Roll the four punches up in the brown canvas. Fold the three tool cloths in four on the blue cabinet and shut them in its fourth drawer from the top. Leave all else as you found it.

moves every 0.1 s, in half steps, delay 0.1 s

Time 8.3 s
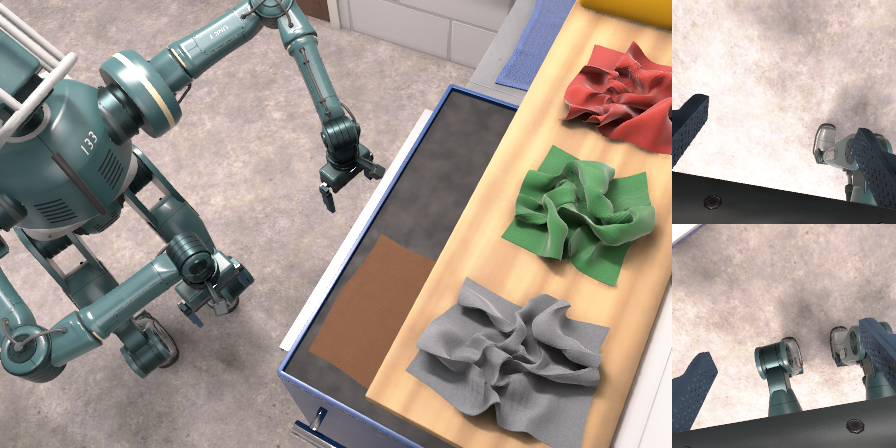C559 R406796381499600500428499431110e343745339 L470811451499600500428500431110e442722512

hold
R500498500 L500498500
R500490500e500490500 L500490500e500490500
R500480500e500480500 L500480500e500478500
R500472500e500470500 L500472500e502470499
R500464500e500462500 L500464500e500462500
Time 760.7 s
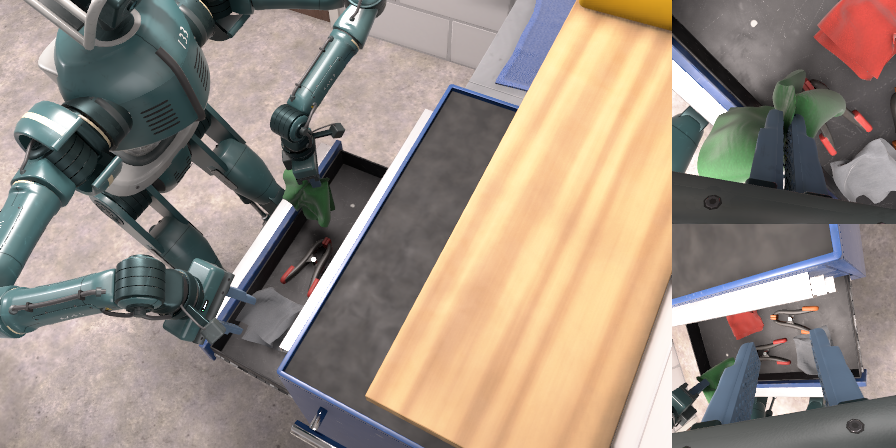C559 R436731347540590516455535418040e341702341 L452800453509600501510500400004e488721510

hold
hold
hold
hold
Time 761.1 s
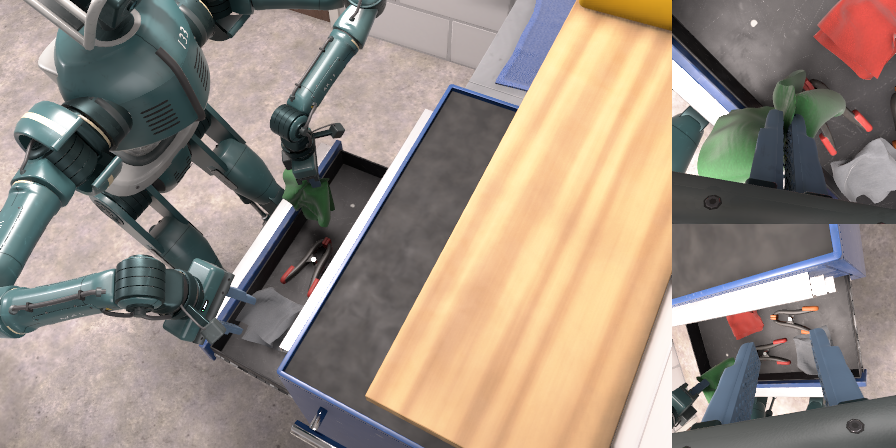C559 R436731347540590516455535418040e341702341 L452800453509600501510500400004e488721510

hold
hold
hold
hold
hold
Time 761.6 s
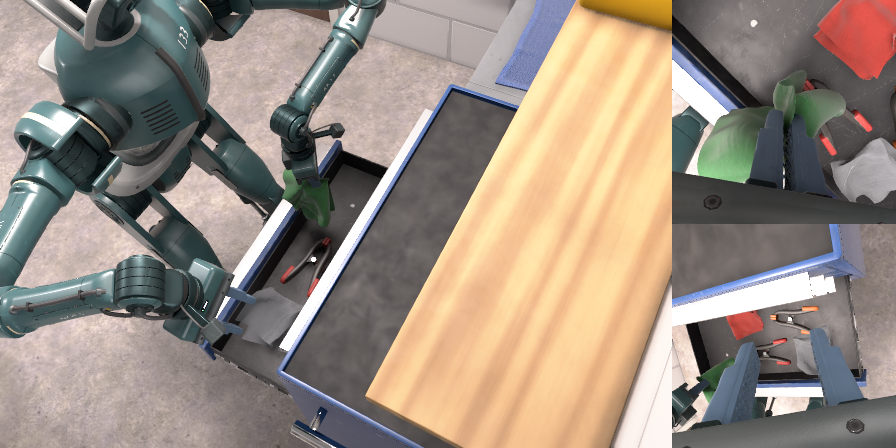C559 R436731347540590516455535418040e341702341 L452800453509600501510500400004e488721510

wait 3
L503510501
L506522503498500501500
L507532505498502501500
L511540507498502501500
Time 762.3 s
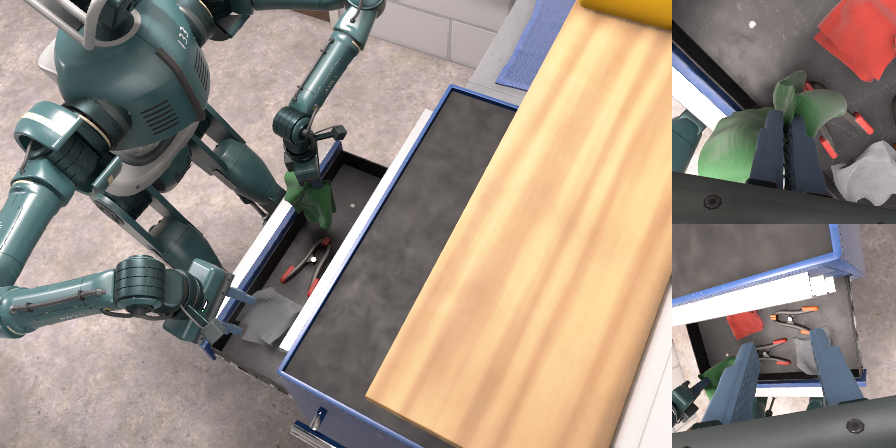C559 R436731347540590516455535418040e341702341 L453805453509600500509500400004e488723511

L514542508497502499500
L514542508496502500500
L515538510496502500500
L516534512497504499500e498508513
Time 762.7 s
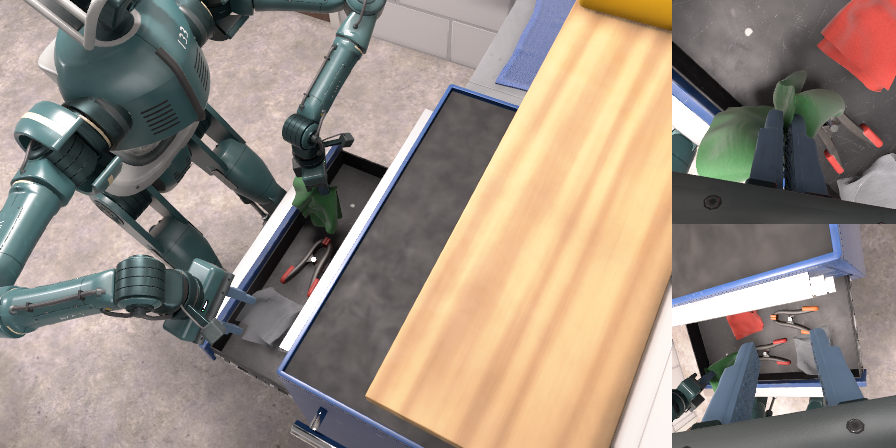C559 R436731347540590516455535418040e341702341 L456814455508600497507497400004e487728515

L518534511496506500500
L518532511496508500500
L520530514496508500500
L521528516494508501500
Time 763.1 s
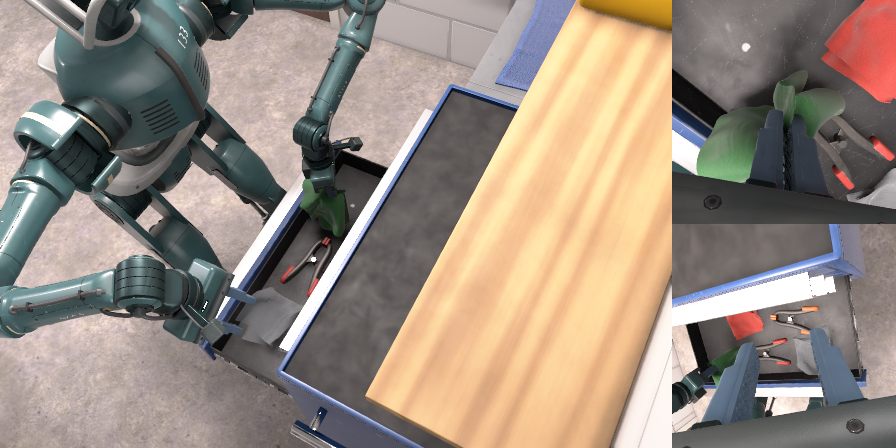C559 R436731347540590516455535418040e341702341 L460822458508599493501493400004e487730519

L522528517494508501500
L523528516495510499500
L523526516495510499500
L524526518496508500500
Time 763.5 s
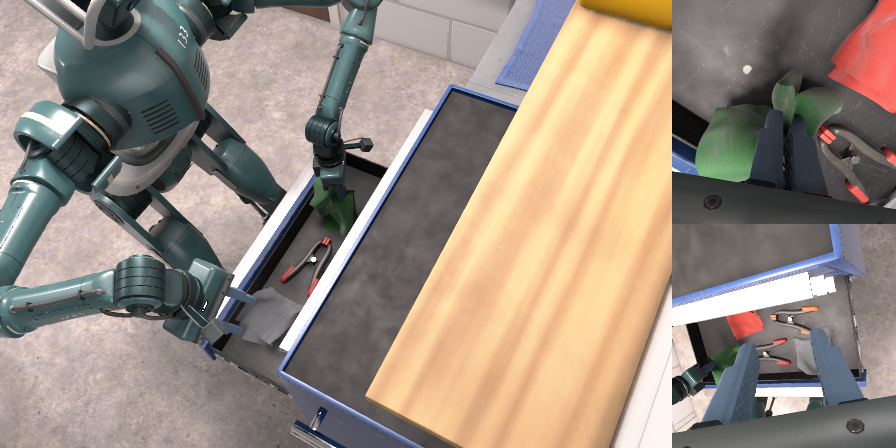C559 R436731347540590516455535418040e341702341 L465827462508599489494489401004e486731526

L524526518496508500500
L524524518494508501500
L523524516494510501500
L523524516496510500500e492512526
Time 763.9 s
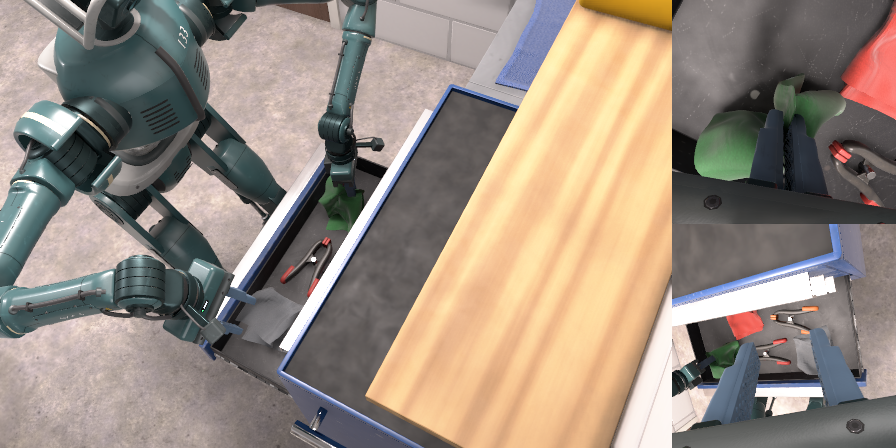C559 R436731347540590516455535418040e341702341 L470833466506599484487485402004e485732531

L522524515496510500500
L522524515494512501500
L522524515494512501500
L522524515494512501500e493508516
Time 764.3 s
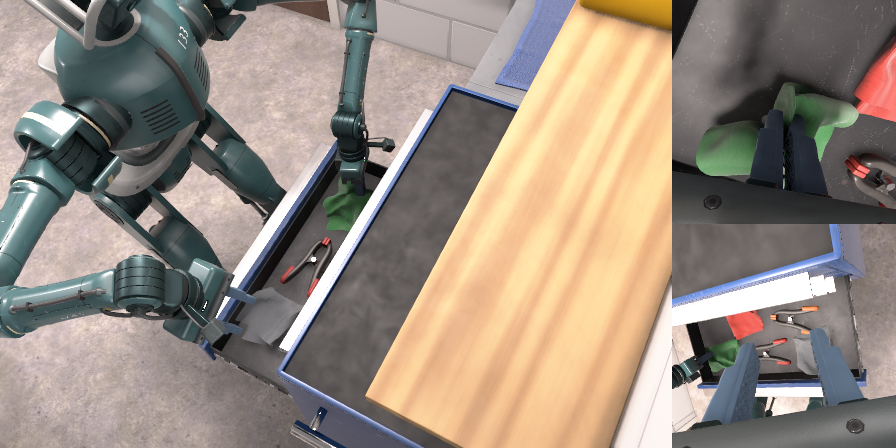C559 R436731347540590516455535418040e341702341 L475838469504598480479481404004e483734535

L522524515494512501500e490512519
L522522515494512501500e494508513
L521520513494514501500e497504506
L520520511496514500500e498506504
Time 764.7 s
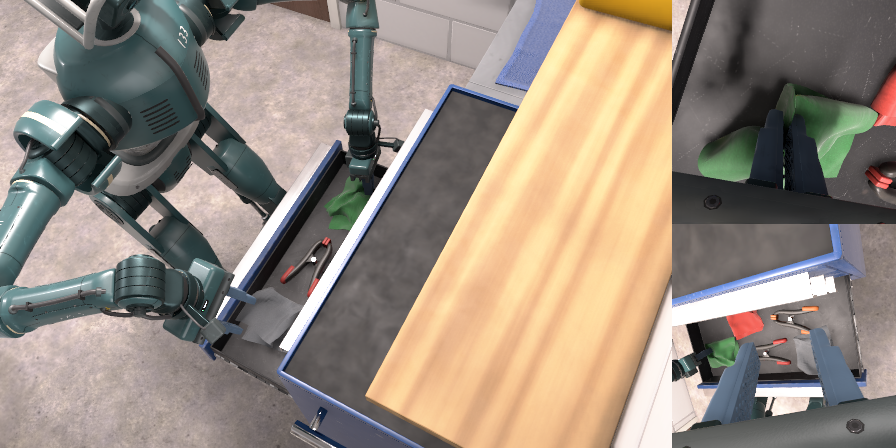C559 R436731347540590516455535418040e341702341 L480844472500597475470476408004e482735538

L516520512497512502500e497510502
L513518511497510502500e497508502
L514516508496508500500e497508502
L514516508496508500500e497508502
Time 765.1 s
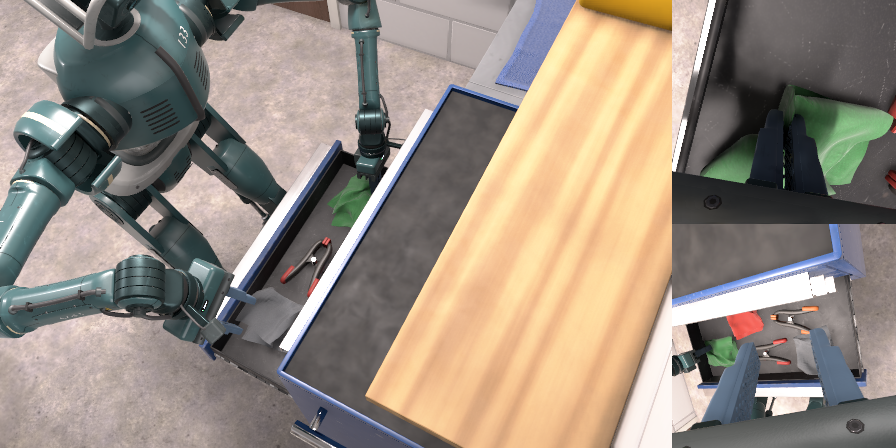C559 R436731347540590516455535418040e341702341 L484848474497596472463473411004e481737538

L513514506495510503500e497510502
L510514506495510503500e495512503
L509510504
L506506503498504501500
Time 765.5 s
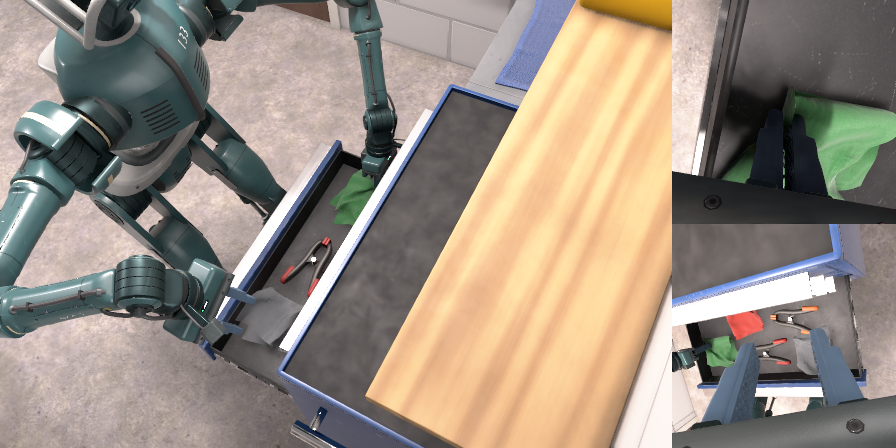C559 R436731347540590516455535418040e341702341 L486851475494595469458469414004e480739539

L504504502
hold
hold
hold
L500504500500500500510
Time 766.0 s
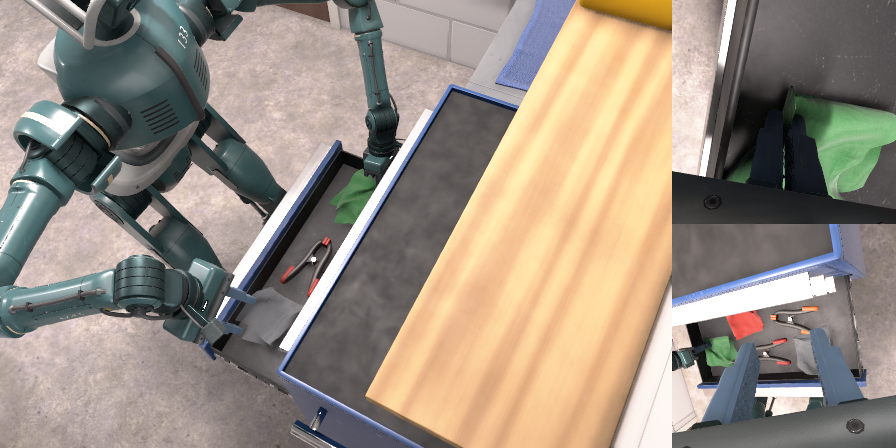C559 R436731347540590516455535418040e341702341 L486851476493595468457469415004e480740539

L500504500500500500513
L500502500
hold
L502494503
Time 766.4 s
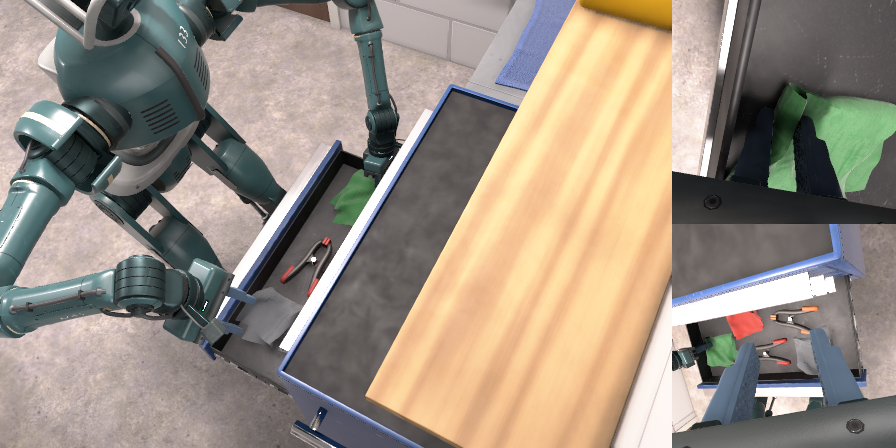C559 R436731347540590516455535418040e341702341 L486852476493595468457469415017e480740538

L503486505
L504478507
L502472508502502499503
L500466507509502495500
